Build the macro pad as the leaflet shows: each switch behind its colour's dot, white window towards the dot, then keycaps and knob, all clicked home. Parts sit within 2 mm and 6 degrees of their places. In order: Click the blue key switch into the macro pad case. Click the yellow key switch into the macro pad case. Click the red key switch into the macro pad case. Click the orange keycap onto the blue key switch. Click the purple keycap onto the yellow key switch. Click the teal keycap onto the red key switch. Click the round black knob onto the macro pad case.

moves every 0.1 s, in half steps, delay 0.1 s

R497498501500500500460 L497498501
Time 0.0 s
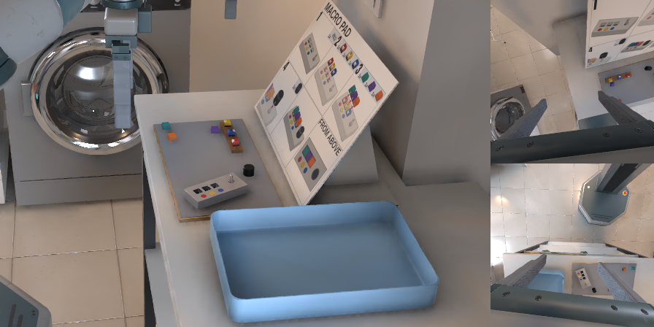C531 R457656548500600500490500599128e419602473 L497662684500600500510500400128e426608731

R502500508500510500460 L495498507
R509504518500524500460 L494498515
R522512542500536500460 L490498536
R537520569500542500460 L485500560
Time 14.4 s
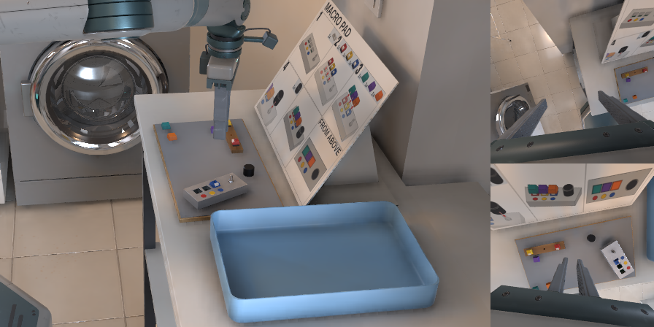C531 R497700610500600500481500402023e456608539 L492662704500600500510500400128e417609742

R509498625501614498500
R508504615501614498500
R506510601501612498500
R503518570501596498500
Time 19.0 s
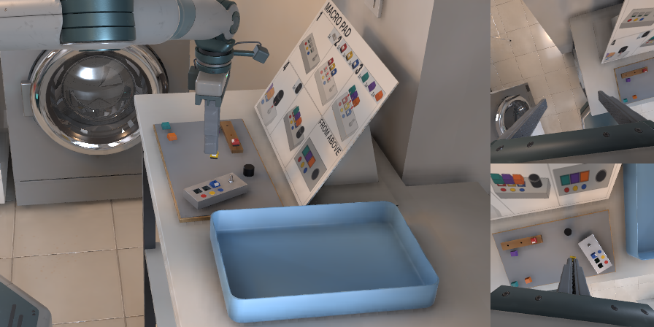C531 R492700587501600500497500400003e451606517 L492662704500600500510500400128e417610742

R485504417499404502500
R491508443499426502500
R493506468500454500500
hold
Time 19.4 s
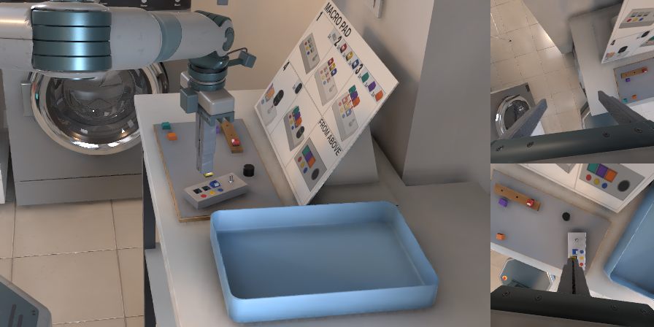C531 R490701572500600500551500414003e445609503 L492662704500600500510500400128e417610742

hold
hold
hold
hold
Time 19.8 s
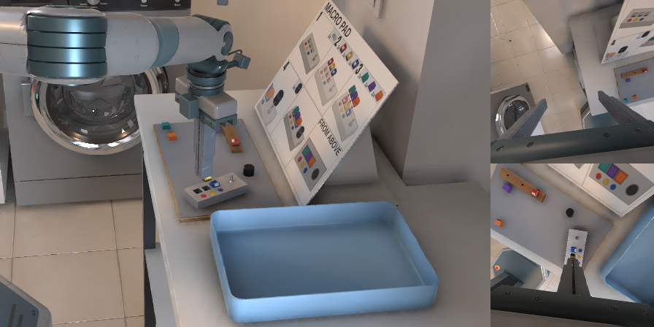C531 R490701570500600500559500419003e444610501 L492662704500600500510500400128e417610742

hold
hold
R499500502
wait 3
R498506499
R498514499e506504509
R498520499
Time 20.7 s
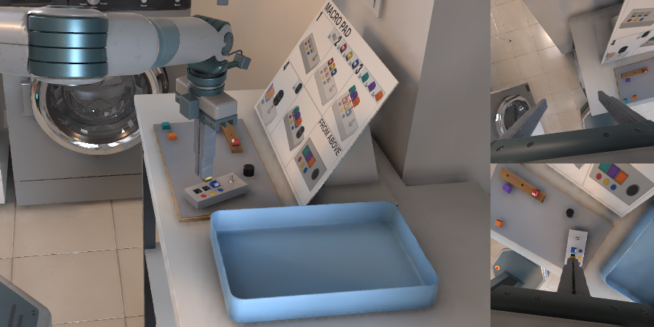C531 R490702571500600500559500419003e445610502 L492662704500600500510500400128e417610742

R498520499
R498516499
R498512499
R498508499
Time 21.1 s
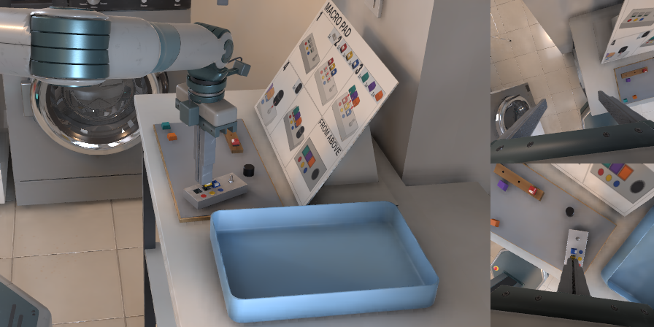C531 R490705571500600500559500419003e445611502 L492662704500600500510500400128e417609742

R497506501
R497504501
hold
R498500499
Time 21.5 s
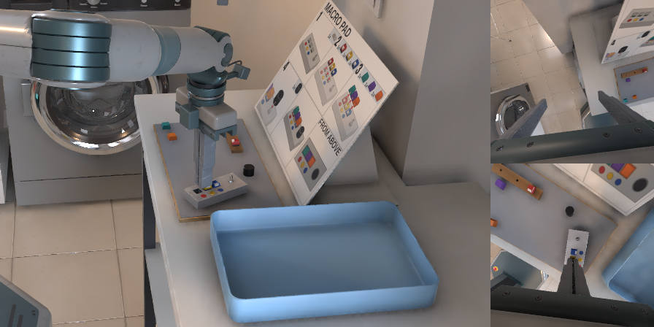C531 R490707571500600500559500419003e445611502 L492662704500600500510500400128e417609742

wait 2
R498504499
R498510499
R498516499
R498520499
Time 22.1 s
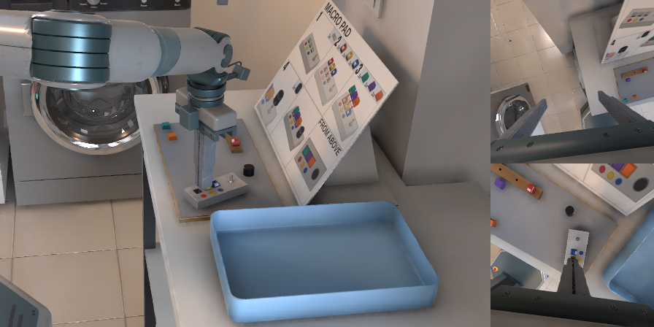C531 R490707571500600500559500419003e446612503 L492662704500600500510500400128e417609742

R498522499
R498518499499500502500
R498508499
R498498499
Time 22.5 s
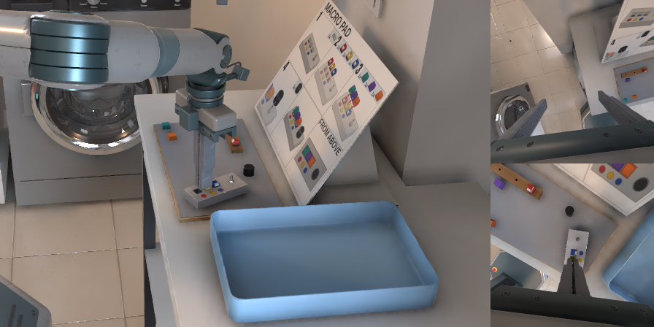C531 R490707571501600500559500419003e446612503 L491662704500600500510500400128e417610742

R498496499
R498494499
hold
hold
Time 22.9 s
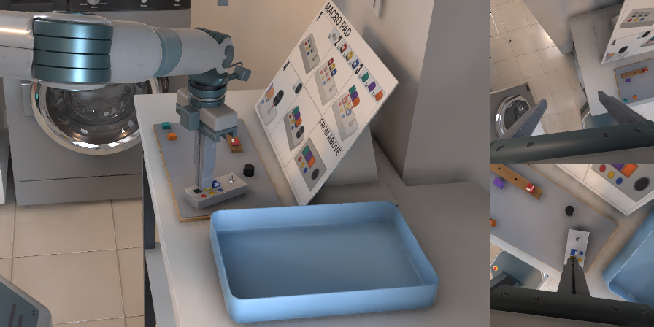C531 R490707571500600500559500419003e446612503 L492662704500600500510500400128e417610742

R497494501
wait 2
R497498501
R497500501500500500510
hold
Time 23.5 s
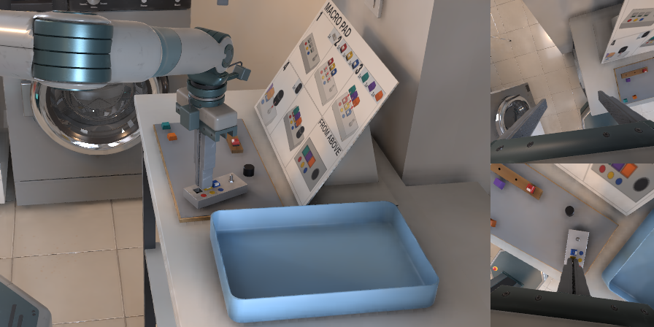C531 R490707571500600500559500419003e446612503 L492662704500600500510500400128e417609742

R498498499
hold
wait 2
R498492499500500500510
R497482501
